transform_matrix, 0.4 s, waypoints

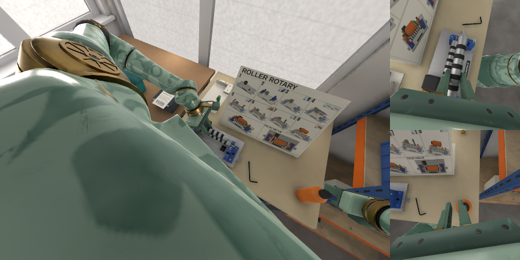R 432 -201 183, 42 27 -87, 57 -82 2, 15. L 295 234 121, 19 -44 -88, -93 -37 -1, 23. Base. Head 50 62. Camera 66 50 661, 30 36 -88, 77 -64 0
right matrix: 0.705 0.570 0.421 0.432 0.502 -0.821 0.271 -0.201 0.500 0.021 -0.865 0.183; gripper: 0.015
left matrix: 0.320 -0.928 0.189 0.295 -0.817 -0.371 -0.442 0.234 0.481 -0.013 -0.877 0.121; gripper: 0.023
base: 0.000 0.000 0.000
head: 0.876 1.082

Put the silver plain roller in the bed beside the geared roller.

right matrix: 0.705 0.570 0.421 0.432 0.502 -0.821 0.271 -0.201 0.501 0.020 -0.865 0.183
left matrix: 0.280 -0.946 0.161 0.281 -0.830 -0.323 -0.455 0.206 0.482 -0.006 -0.876 0.082; gripper: 0.000
